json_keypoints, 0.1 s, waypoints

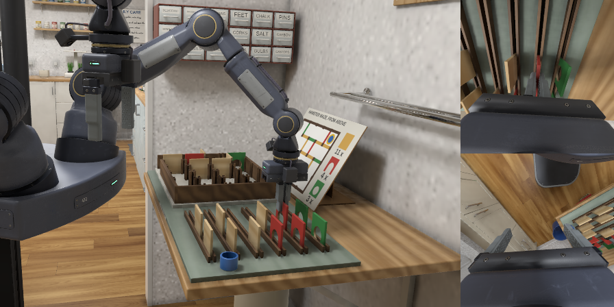R 321 -230 1124, 0 0 -100, 0 100 0, 110. L 575 225 860, -1 0 -100, 88 47 -1, 5. Base. Camera 676 -943 1265, -20 95 -22, 98 22 4
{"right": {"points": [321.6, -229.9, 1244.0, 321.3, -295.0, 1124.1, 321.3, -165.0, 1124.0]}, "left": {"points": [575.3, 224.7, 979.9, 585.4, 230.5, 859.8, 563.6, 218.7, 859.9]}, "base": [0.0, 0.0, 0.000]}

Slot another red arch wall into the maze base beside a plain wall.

{"right": {"points": [321.4, -230.2, 1244.0, 321.3, -295.3, 1124.1, 321.2, -165.3, 1124.0]}, "left": {"points": [568.0, 228.8, 1033.4, 577.0, 233.4, 913.4, 559.4, 223.8, 913.4]}, "base": [0.3, -0.5, 0.000]}
